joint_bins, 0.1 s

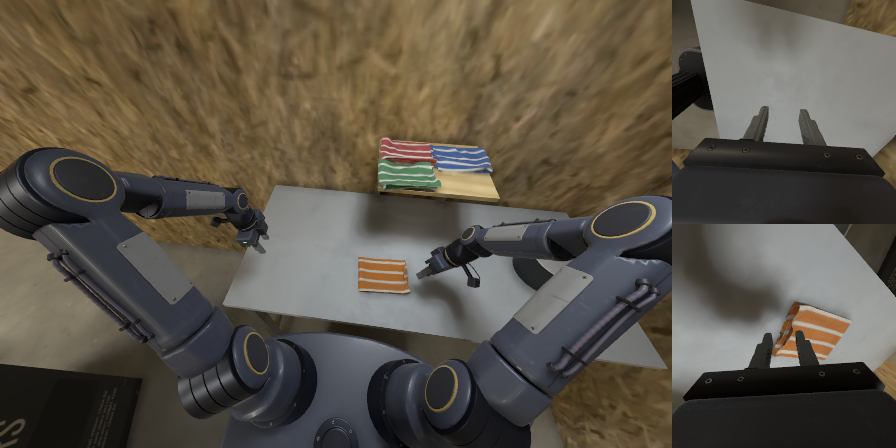R joints 22 40 4 106 -3 36 -48, 422 -242 81, -4 37 -93, -51 79 33, 33. L joints 29 27 12 109 -27 40 -84, 424 313 148, 6 -12 -99, 99 9 5, 44. Torso joints 584. Base. Head 8 52. Camera 47 11 790, 61 9 -79, 14 -99 0

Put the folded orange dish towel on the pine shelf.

125 127 128 131 123 125 124 82 119 129 126 134 124 123 141 101 128 128 128 128 128 128
